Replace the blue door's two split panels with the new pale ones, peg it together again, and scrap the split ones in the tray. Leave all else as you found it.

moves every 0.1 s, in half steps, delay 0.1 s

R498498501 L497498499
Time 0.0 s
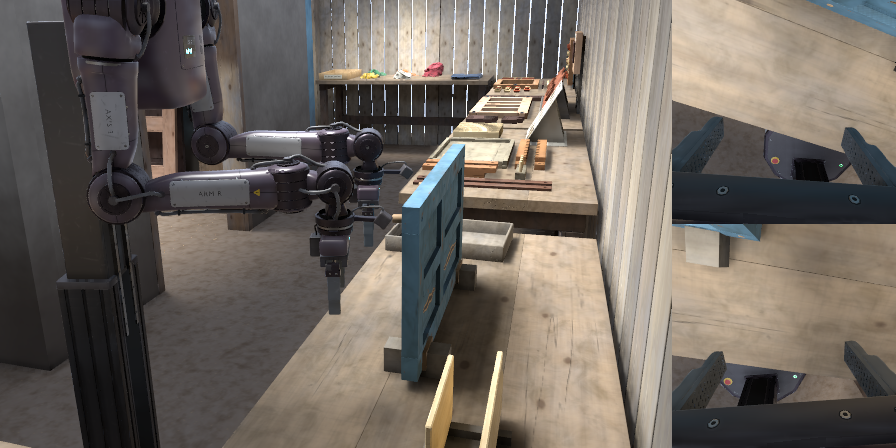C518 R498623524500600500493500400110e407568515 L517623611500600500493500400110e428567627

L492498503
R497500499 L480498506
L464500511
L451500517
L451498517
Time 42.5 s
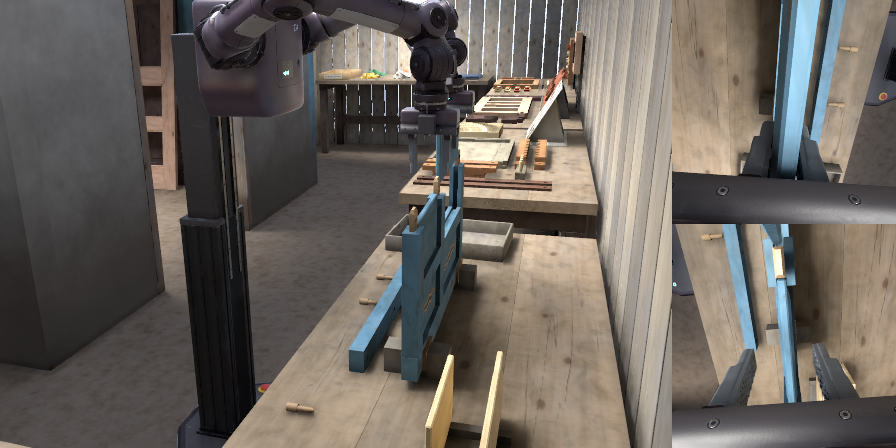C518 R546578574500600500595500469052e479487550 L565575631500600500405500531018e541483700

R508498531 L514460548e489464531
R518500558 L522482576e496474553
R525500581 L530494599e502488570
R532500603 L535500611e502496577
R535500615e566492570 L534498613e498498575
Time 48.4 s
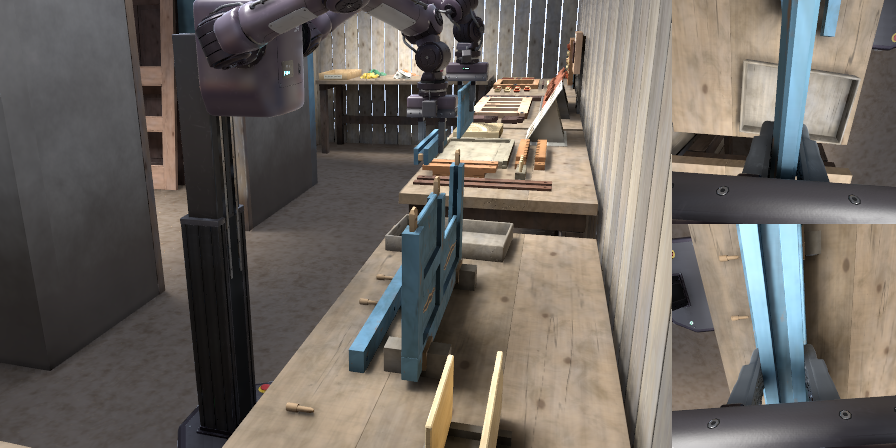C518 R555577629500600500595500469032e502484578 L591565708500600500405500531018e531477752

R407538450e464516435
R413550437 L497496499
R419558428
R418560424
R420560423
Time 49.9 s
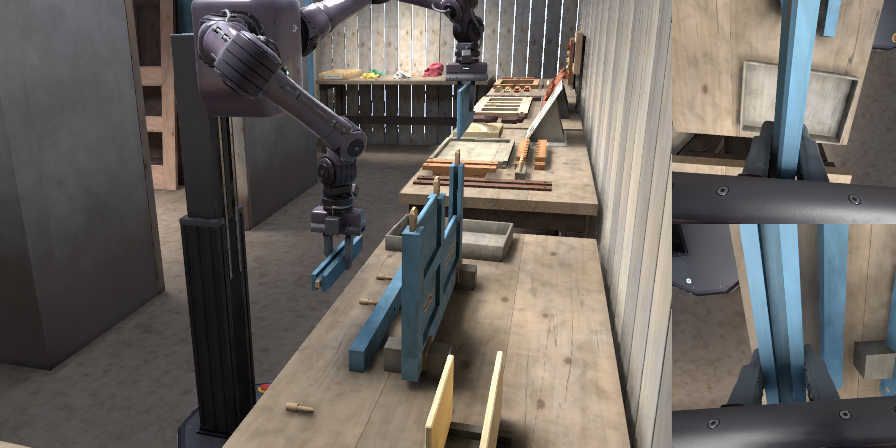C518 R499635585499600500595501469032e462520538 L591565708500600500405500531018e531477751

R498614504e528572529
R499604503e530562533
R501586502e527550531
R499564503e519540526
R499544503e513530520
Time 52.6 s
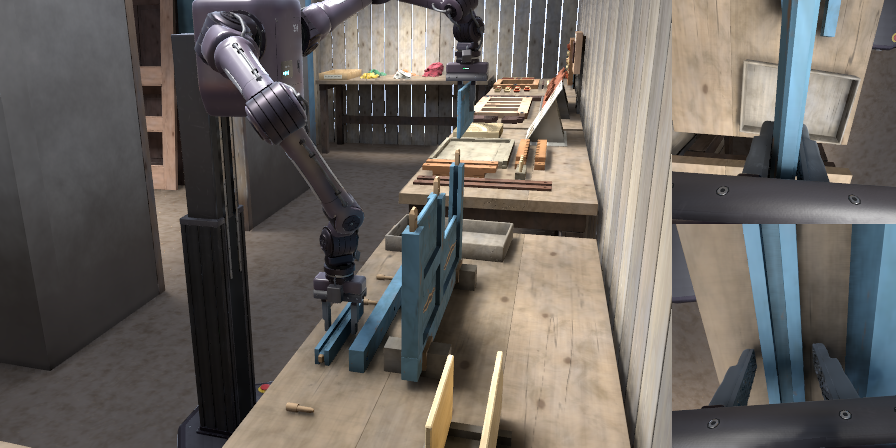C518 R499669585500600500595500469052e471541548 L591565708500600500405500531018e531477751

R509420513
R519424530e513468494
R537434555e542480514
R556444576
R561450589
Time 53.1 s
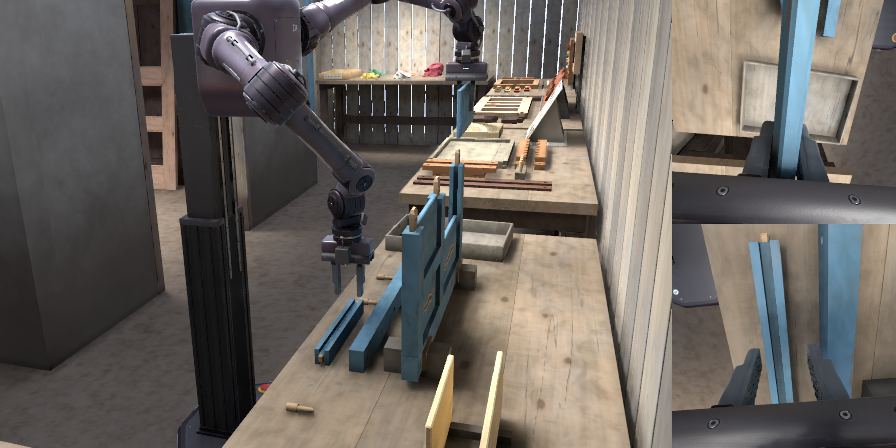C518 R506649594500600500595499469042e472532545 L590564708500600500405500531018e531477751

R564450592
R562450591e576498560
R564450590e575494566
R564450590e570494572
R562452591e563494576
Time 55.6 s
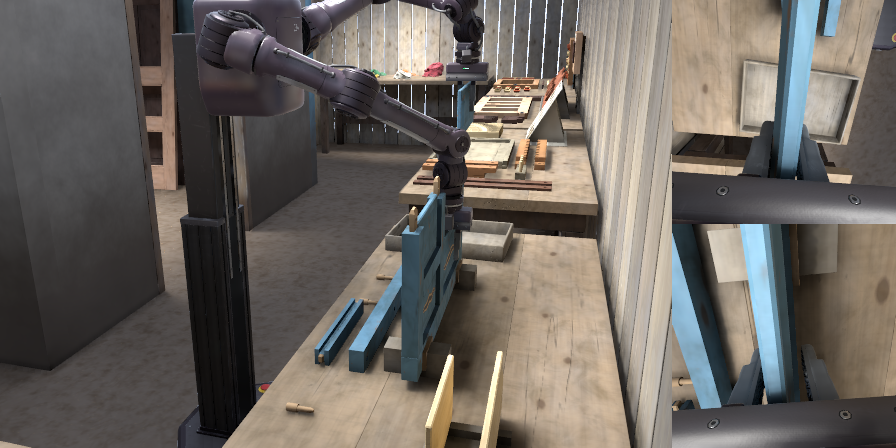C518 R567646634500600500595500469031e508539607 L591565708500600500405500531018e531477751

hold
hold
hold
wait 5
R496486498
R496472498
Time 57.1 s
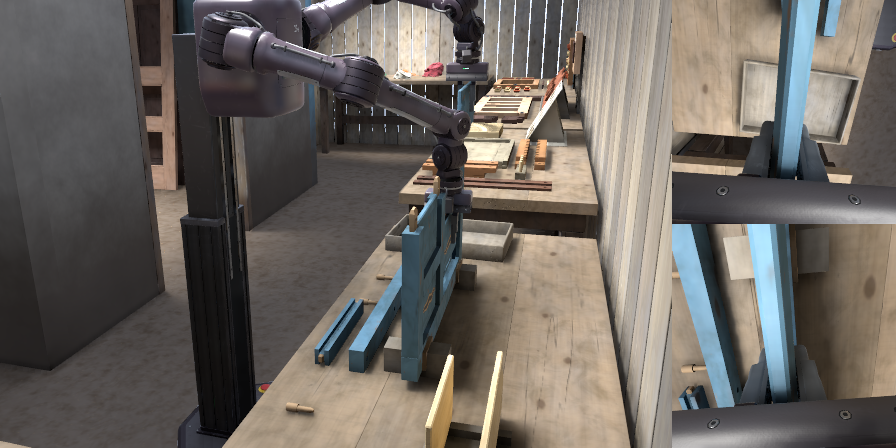C518 R567636634500600500595500469018e510532598 L591565708500600500405500531018e531477751

R496416498
R496416498e506454487
R498416497e506442491
R498418497e508432497
R496418498e504426500
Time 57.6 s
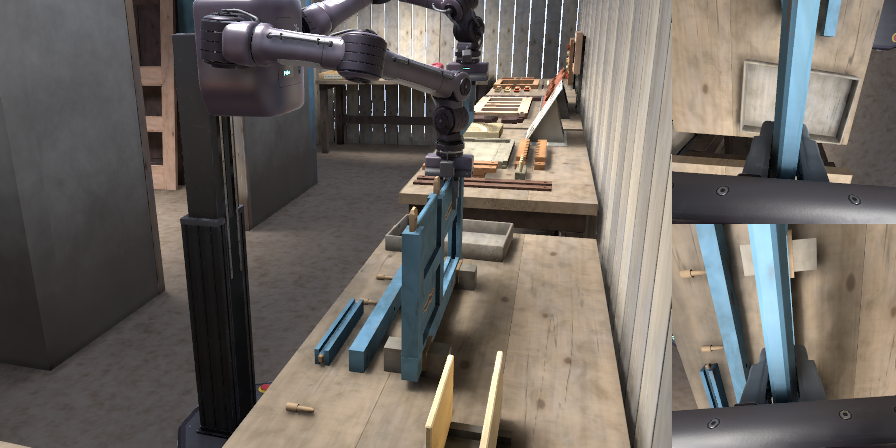C518 R567614634500600500595500469018e511519591 L591565708500600500405500531018e531477752

R496418498e501424502
R496418498e498430504
R496418498e495428510
R496418498e492434510
R496414498e490436514
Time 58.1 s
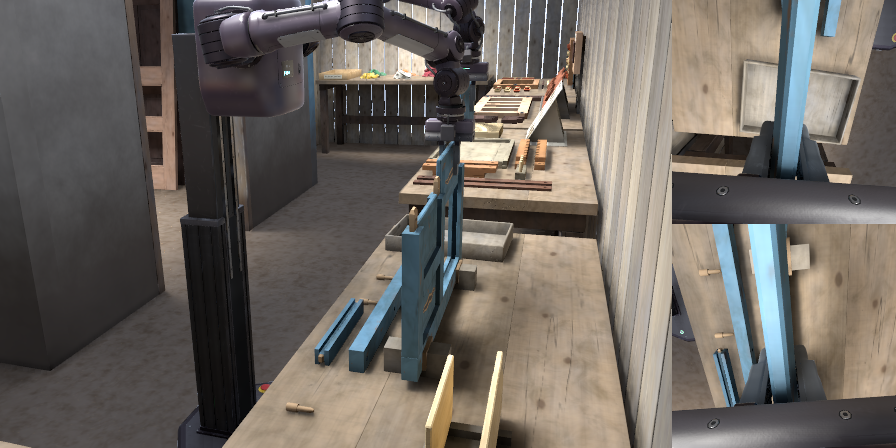C518 R567590634500600500595500469018e511499590 L591565708500600500405500531018e531477752

R496412498e486436516
R496412498e484434520
R493416497e483444518
R486436485500492500500e483460499
R473462469500482500500e481474477
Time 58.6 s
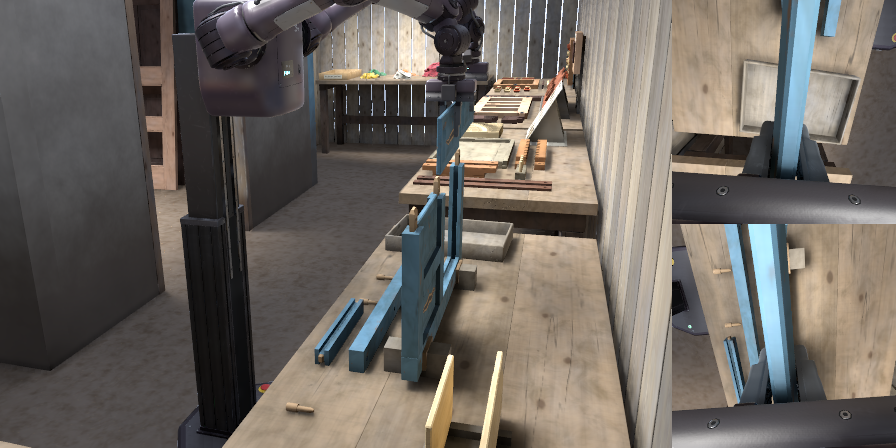C518 R566567633500600500595500470018e506481591 L591565708500600500405500531018e531477752

R456482445500470500500e471478450
R440494424500458500500e460480430
R427498411500450500500e448480422
R422498407500444500500e439482423
R419498407500442500500e434492423
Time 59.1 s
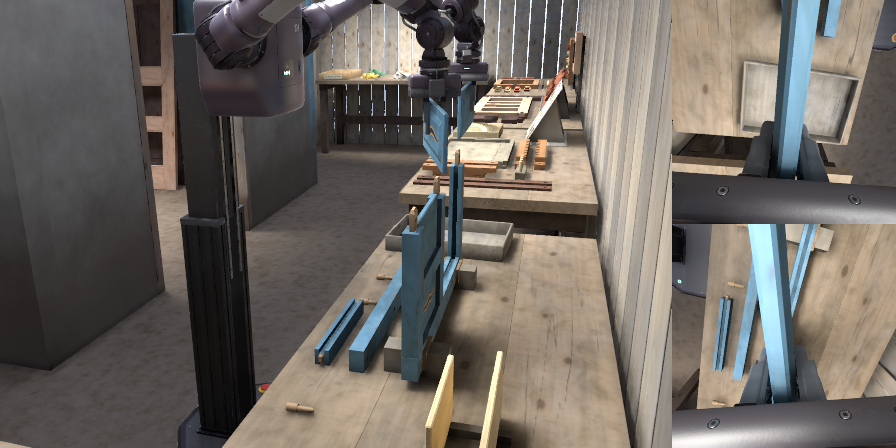C518 R552565615500600500600500507018e495473575 L591565708500600500405500531018e531477751

R421498406498444501500
R421498406498444501500
R421498406500442500500
R423500405500442500500
R424500406498444501500e414508455
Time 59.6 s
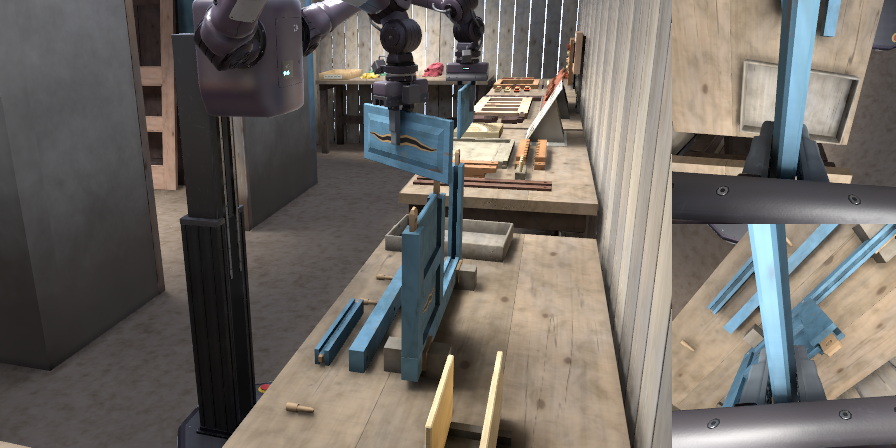C518 R534565592500600501584499554018e472472553 L591565708500600500405500531018e531477752

R431498418498450501500e421510465
R443496432500458500500e433516474
R460498452500470500500e456514483
R476498470497482499500
R487496487
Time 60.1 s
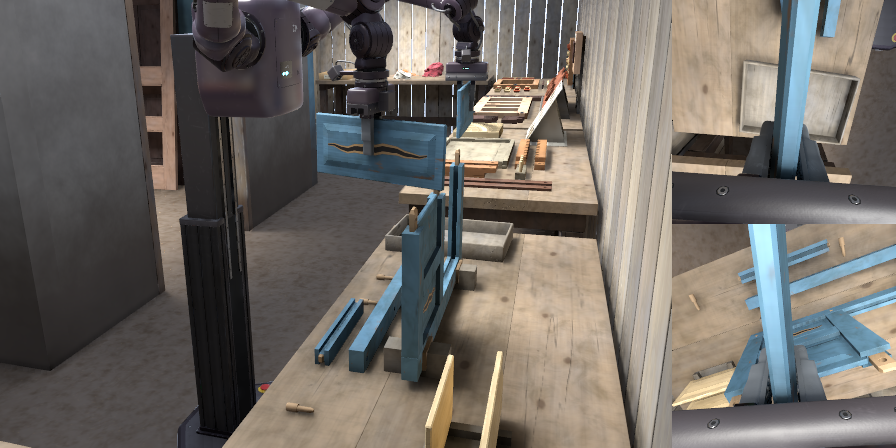C518 R517566571500600501552499585018e450477543 L590564708500600500405500531018e531477751

hold
R498496501500500500500
hold
hold
hold
hold
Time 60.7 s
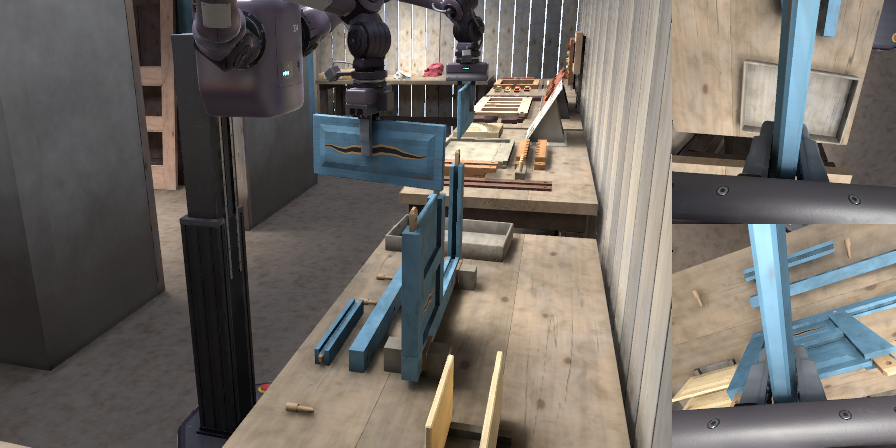C518 R516566570500600500551500586018e449477543 L591565708500600500405500531018e531477751

R497496502
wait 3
B500498501
B501491503
B502482506
B503473510
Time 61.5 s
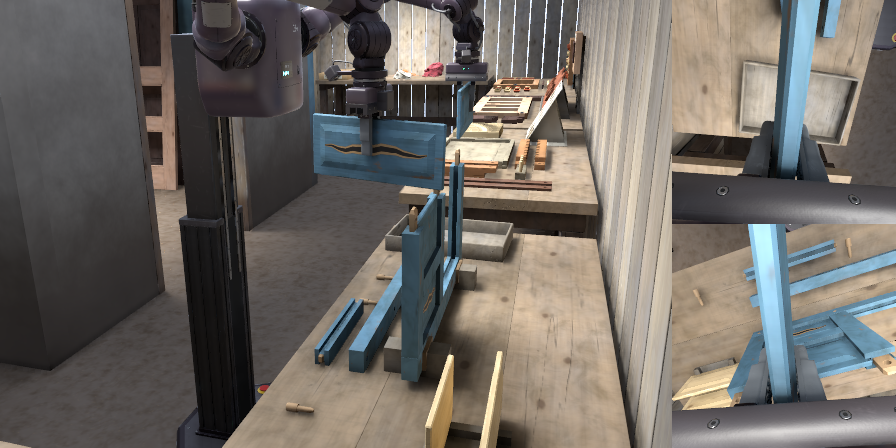C518 R516565569500600500550500586018e449477541 L590565708500600500405500531018e531477750

B504465513
B506457515
B507451518
B507446520
B507443521
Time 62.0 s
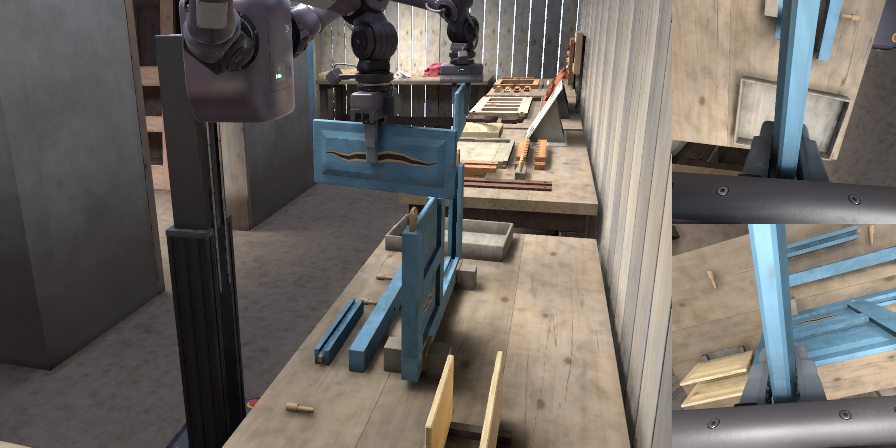C518 R518565550500600500545500589018e452477521 L584564693500600500403500525018e523477734

B507441521
B508440522
B508441522
B507443521
B506447519
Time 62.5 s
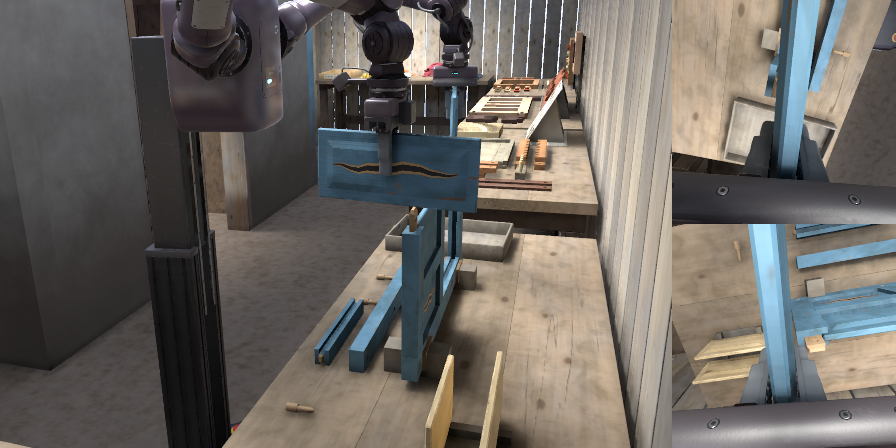C518 R522565524500600500538500593018e459477490 L576564672500600500401500517018e512477709

B506452517
B506458515
B505466513
B503474510
B502483506
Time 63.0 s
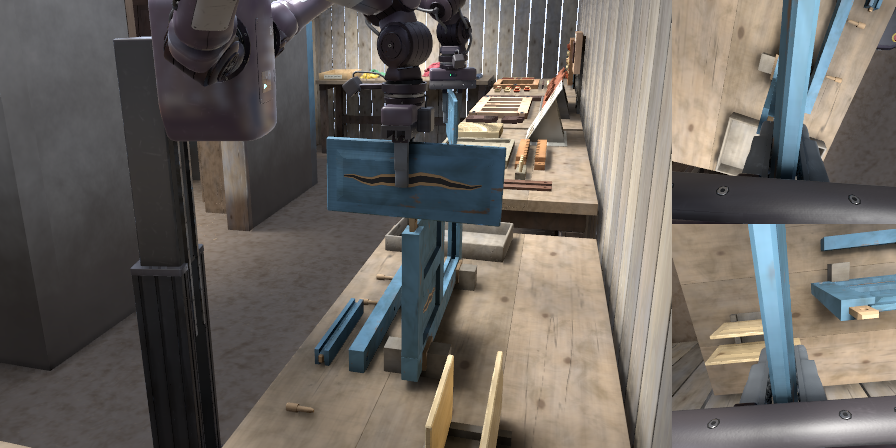C518 R526566506500600501532499595018e466477467 L572564657500600500401500512018e505477688

B501492503
hold
hold
hold
hold
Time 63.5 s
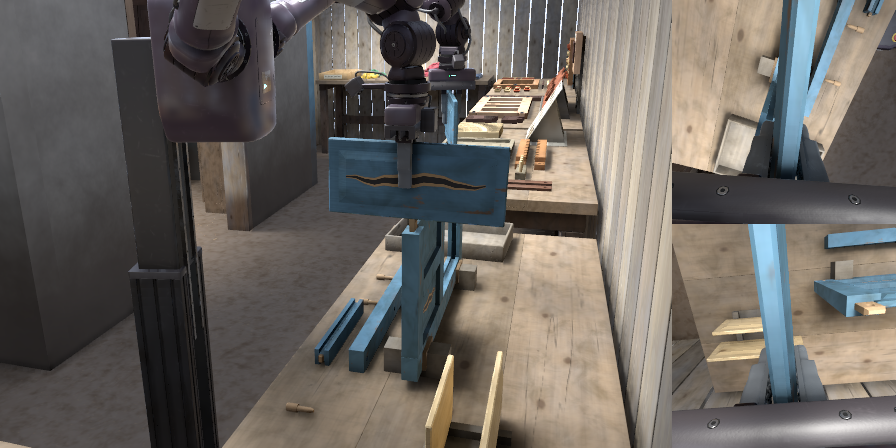C518 R527565504500600500531500595018e468477463 L571565655500600500401500510018e503477685

hold
hold
hold
hold
hold
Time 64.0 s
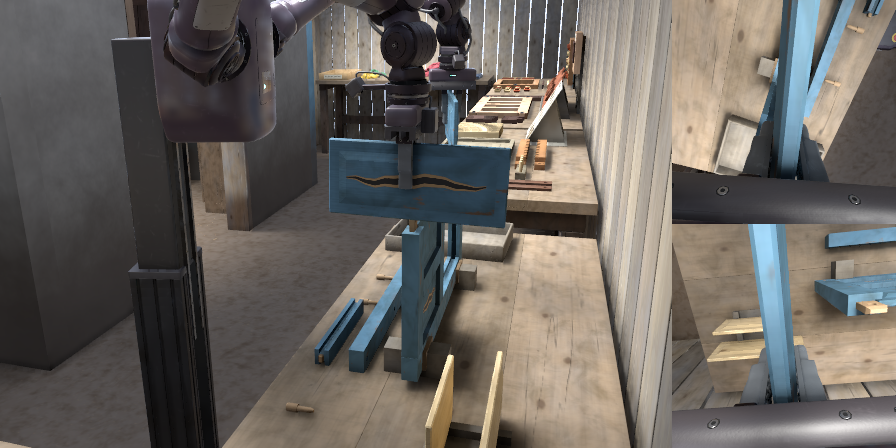C518 R527566503500600500531500595018e467477463 L571565654500600500401500510018e504477684

R490508504
R484524505
R472550508e510530489
R462574510e510550482
R452594514e512570478
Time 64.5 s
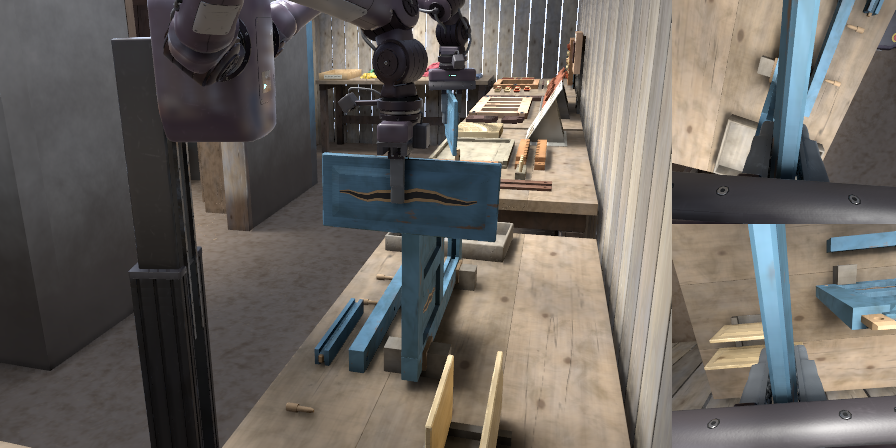C518 R524572505500600500531500595018e468481461 L571565655500600500401500510018e503477684

R447604517e514580481
R445608518e513578487
R446606523500500500500e517574494
R449600535497500499500e539566509
R451594550494500502500e564560523
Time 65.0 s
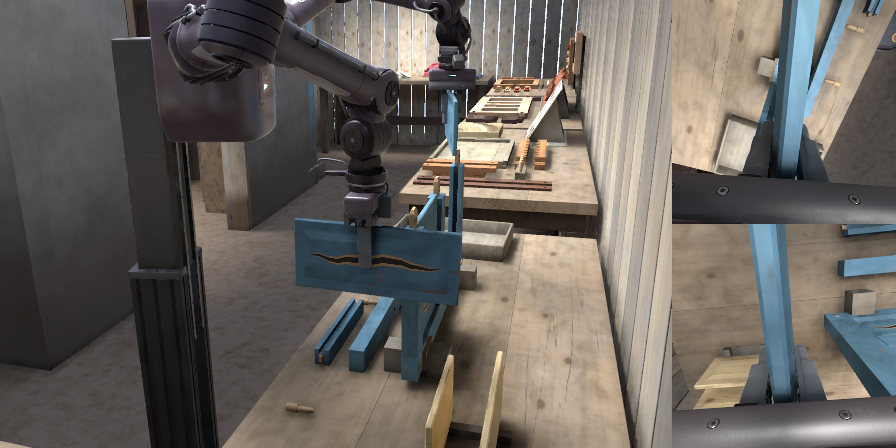C518 R510604510500600499531501595018e471501456 L571564655500600500401500510018e503477684

R454588565492500503500e590558545 Le506500494
R460582575489500502500
R469582567491500501500
R479582553494500502500
R486584537
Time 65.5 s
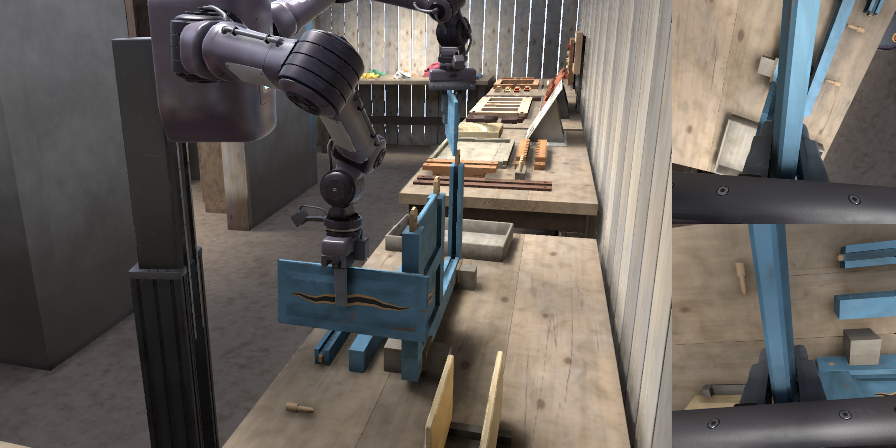C518 R501626526498600492532508595018e493518470 L571565655500600500401500510018e504477684

R494586525
R501586516
R502578511e498560527
R503560508
R500544504
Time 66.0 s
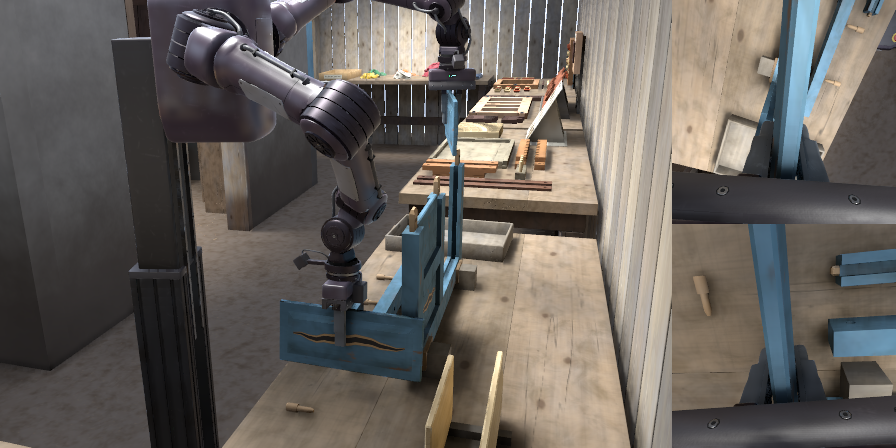C518 R500651534497599490531510594018e500535482 L571565655500600500401500510018e503477684

R499532503
R498526501499500498510
R498514501500500500505
hold
hold
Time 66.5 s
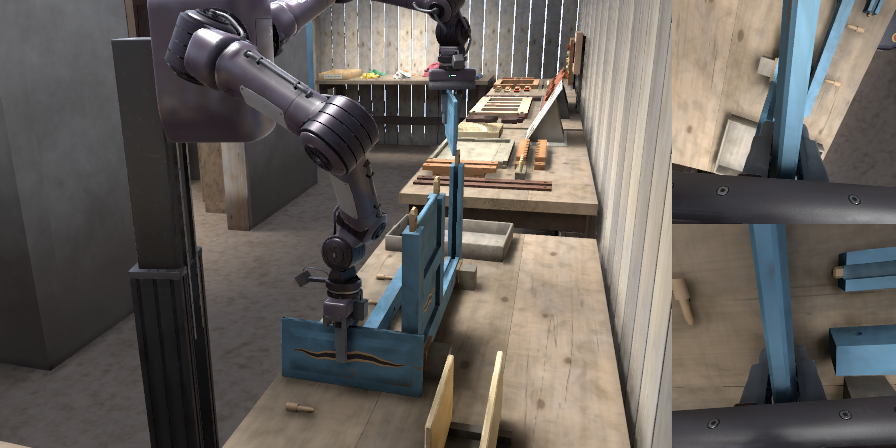C518 R500660535498599490532510594019e499541485 L571565655500600500401500510018e503477684

R499498498500498500500
hold
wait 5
R499500498
hold
hold
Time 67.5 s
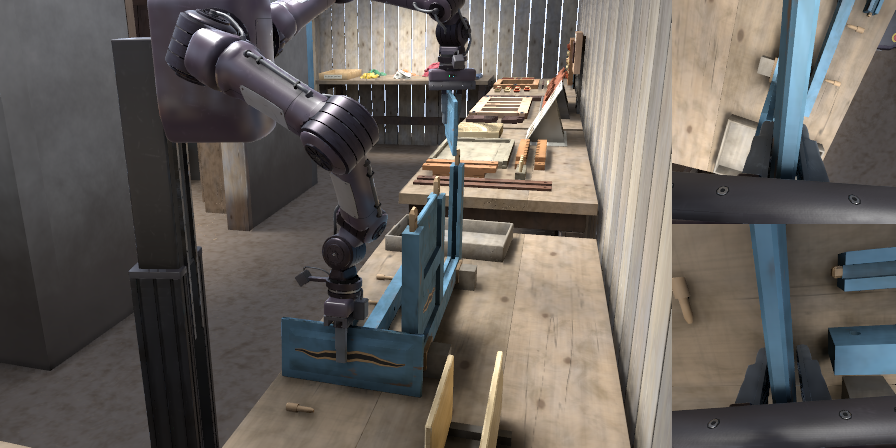C518 R500660535498599490531510595023e499541485 L571565655500600500401500510018e503477684

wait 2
R497496499
R497488499
R500476500
R501464502
R499454503
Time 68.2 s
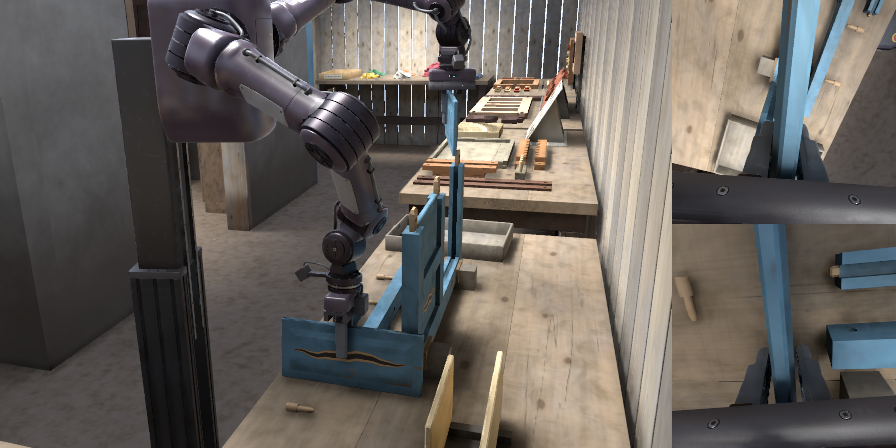C518 R501656535498599490531510595023e499540484 L571565655500600500401500510018e503477684

R498452504
R499452503
R499454503
R499454503500500500519
R497456499500504500500
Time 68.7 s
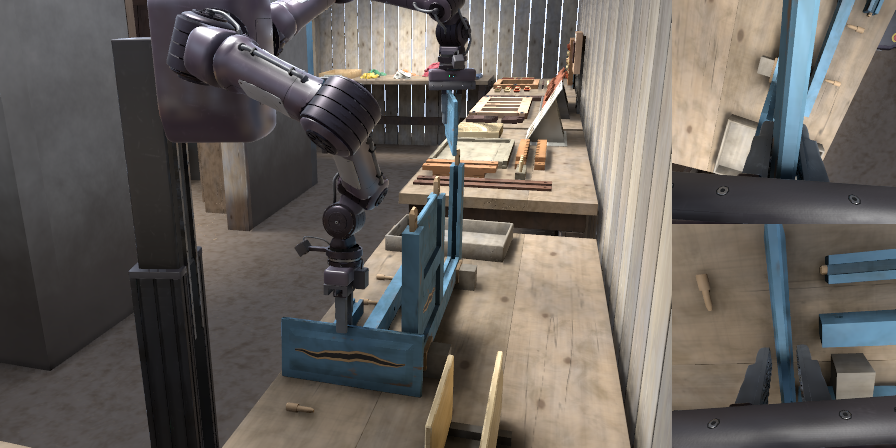C518 R501644536498600490531510595023e500534481 L571565655500600500401500510018e503477684

R495458489500508500500
R492462462500520500500e477470465
R489466434500536500500e456464445
R486464411500548500500
R489462400500554500500
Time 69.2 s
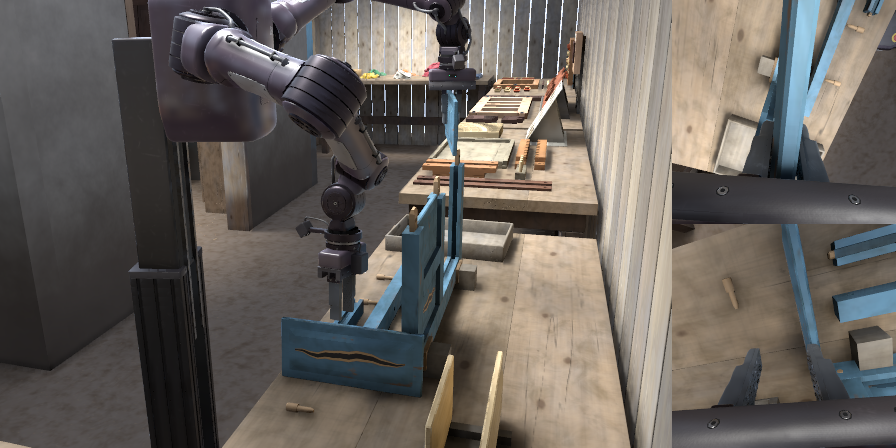C518 R500634529496600491546510588042e494526472 L571565655500600500401500510018e503477684

R511468410502556499500
R541476427501558497500
R575488443501558497500
R600496455501558494500
R610498461501558494500e535494518
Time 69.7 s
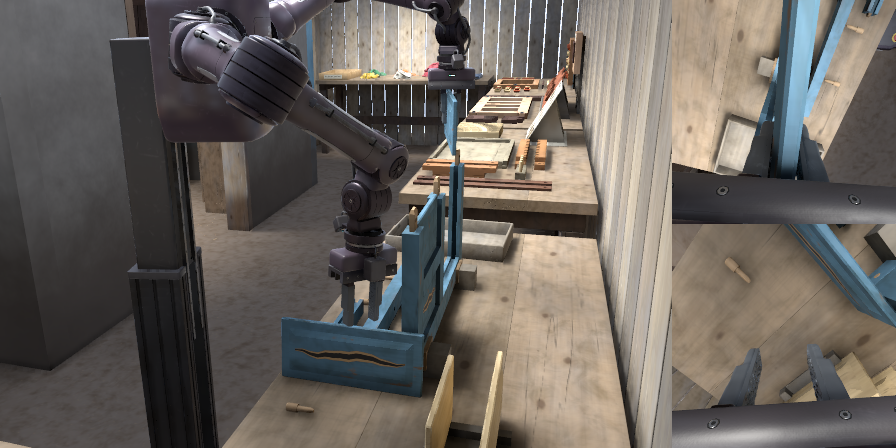C518 R508626507494600495585508552042e476518459 L570564655500600500401500510018e504477684

R613496461501558494500e544498524
R613496459501558494500
R609498459501558494500
R609500459500556493500
R606504461500550493500
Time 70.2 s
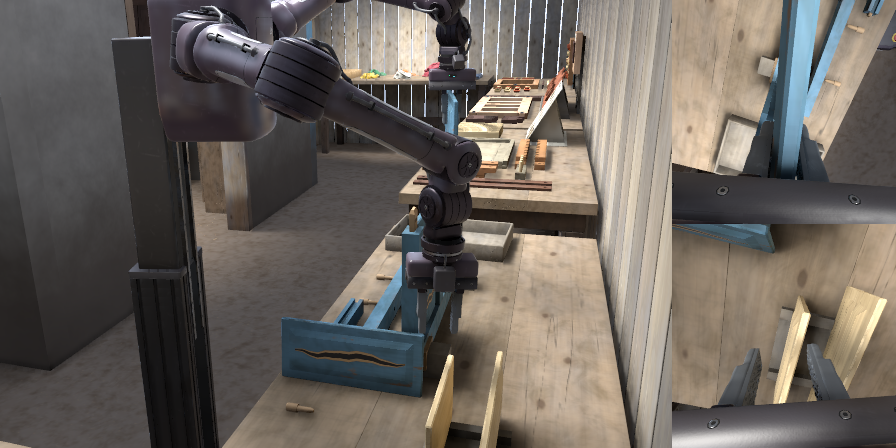C518 R540626496497600499600503498042e486519464 L571565655500600500401500510018e503477685

R589518469501536494500
R569530478501520497500
R543530482499508498500
R522520490
R507510496
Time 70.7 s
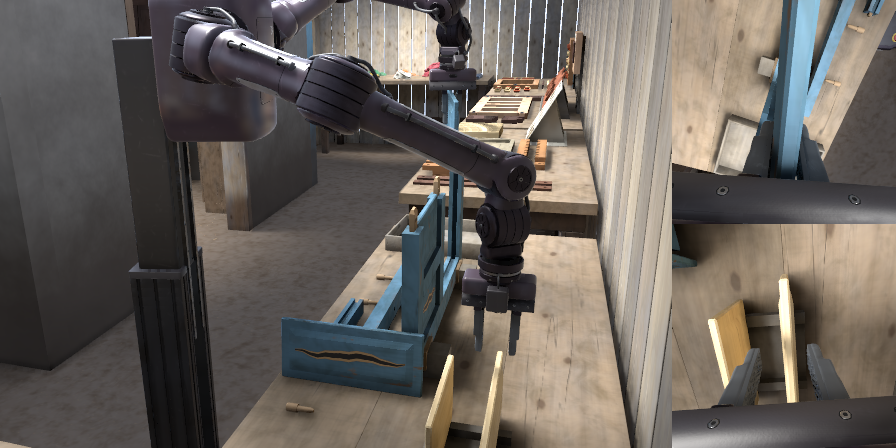C518 R563633488499600500595501469042e498525476 L571565655500600500401500510018e503477685

R499502498499500498500
hold
hold
hold
hold
R496498500
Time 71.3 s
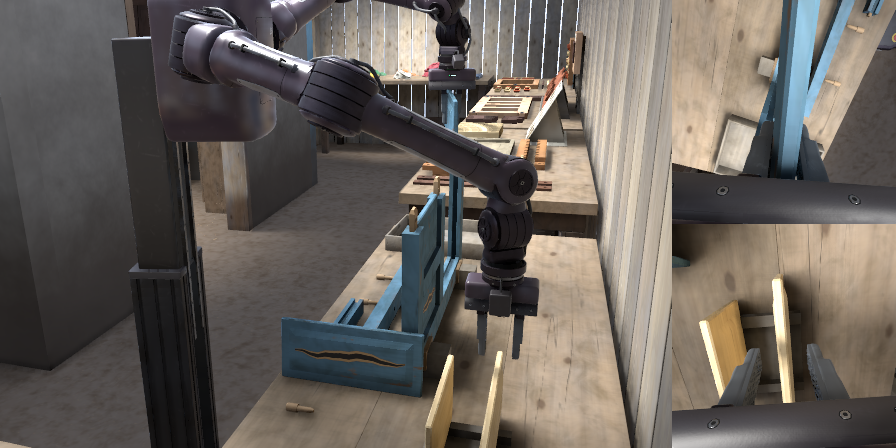C518 R563634487500600500595500469042e499526477 L571565655500600500401500510018e503477685

hold
hold
hold
R493504493
R490512480
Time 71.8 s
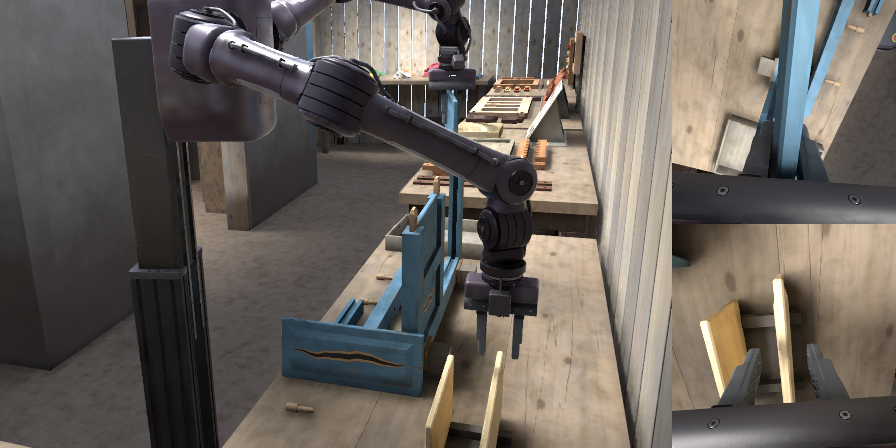C518 R563634487500600500595500469042e499526477 L571565655500600500401500510018e503477685

R484526463
R481538451
R477544441
R477546441
R480544454
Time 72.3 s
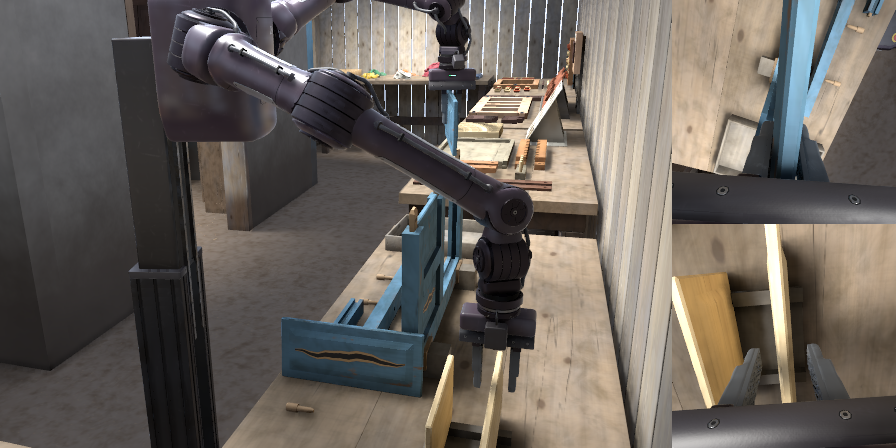C518 R559643475500600500595500469042e497530477 L571565655500600500401500510018e503477685

R486544471
R491546487500502500500
R495546496
R496538500
R496526500e515526538
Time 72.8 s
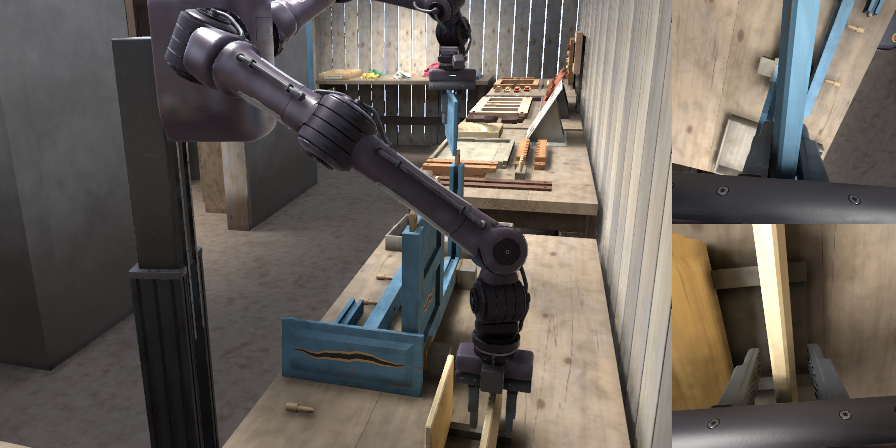C518 R557657469500600500595500469042e498540483 L571565655500600500401500510018e503477685

R496512500
hold
hold
R494496502500500500460
R496496500500500500460
R496496500500500500460
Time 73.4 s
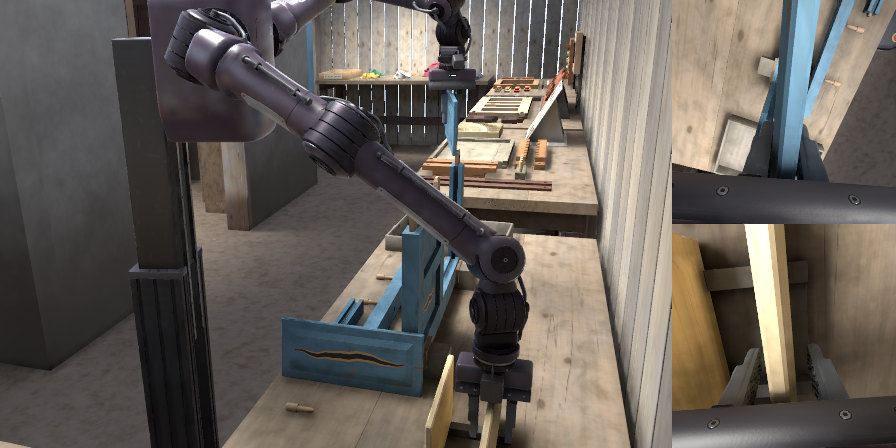C518 R557659469500600500595500469042e500543487 L571565655500600500401500510018e503477685

R494498502
R495498503500500500466
hold
hold
hold
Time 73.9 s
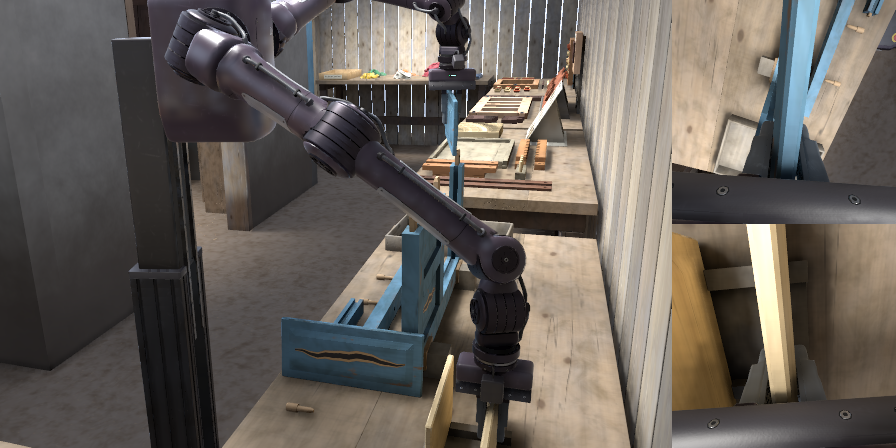C518 R557659469499600500595501469018e500543488 L571565655500600500401500510018e503477685

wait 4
R494494502
R494484502
R496470500
R494454499
R494440502
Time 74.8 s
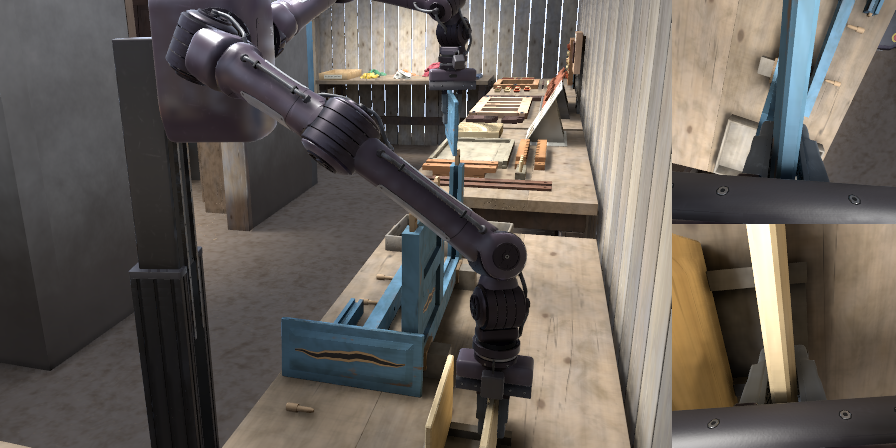C518 R557657469500600500595500469018e499540485 L571565655500600500401500510018e503477685

R494428506
R495416510
R495398515
R493382519
R494376520e482440471
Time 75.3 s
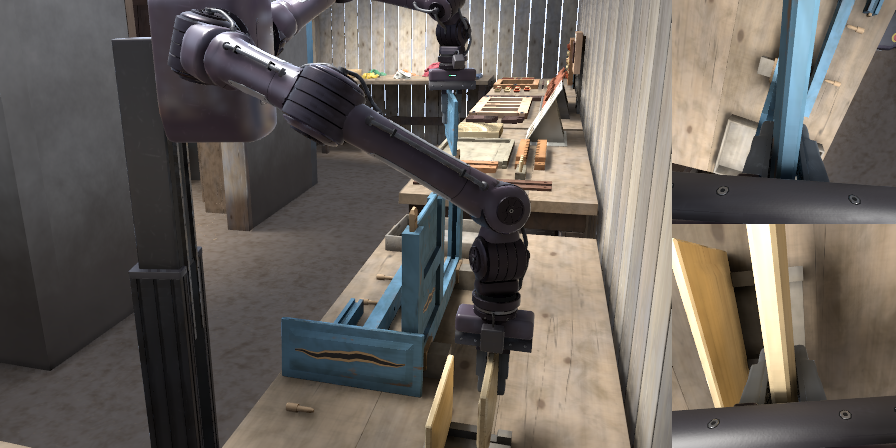C518 R557640471500600500595500469018e493526471 L571565655500600500401500510018e503477685

R494374520e487442480
R495374522e484446486
R495374522e493438493
R495374522e498422501
R496378527e502410511
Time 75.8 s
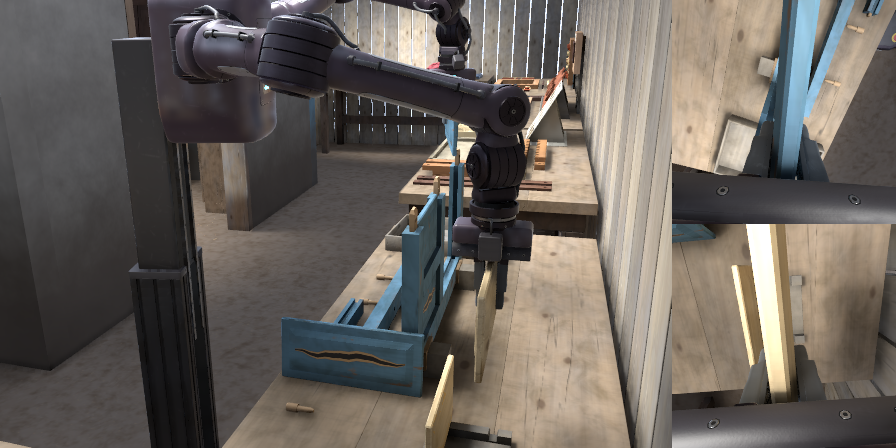C518 R556603476500600500595500469018e486510464 L571565655500600500401500510018e503477685

R497386540500500500500e507418519
R499394555e512428526
R502410574e521434536
R507424593e530438547
R507442604500498500500e536448553
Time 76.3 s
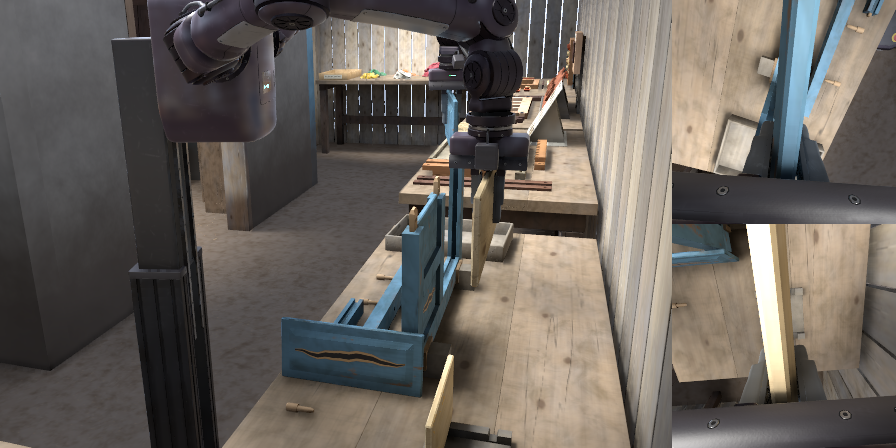C518 R556576487500600500595500469018e486488468 L571565655500600500401500510018e503477685

R507458612500494500500e539454558
R506476617501492502500e544464565
R505488620503490501500e547478567
R505496620502490499500
R504500621500490500500
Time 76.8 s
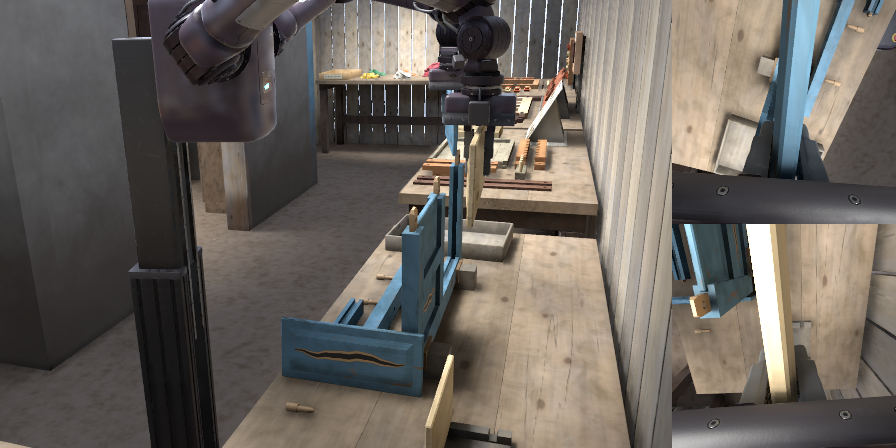C518 R559564520500600500596500474018e496477483 L571565655500600500401500510018e503477685

R505502623500488500500
R505500623502488499500
R505500623502490499500e539504591
R502500619502490499500e534500602
R502500608500490500500e521494600
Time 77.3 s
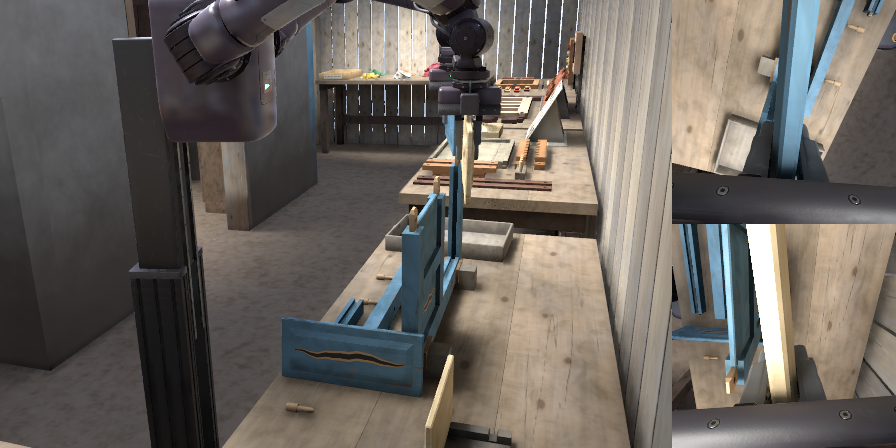C518 R561565555499600500599501483018e508477504 L571565655500600500401500510018e503477685

R502500589500492500500e514498589
R500498559502494499500e509504563
R498498534502496499500e505506537
R499496510
hold
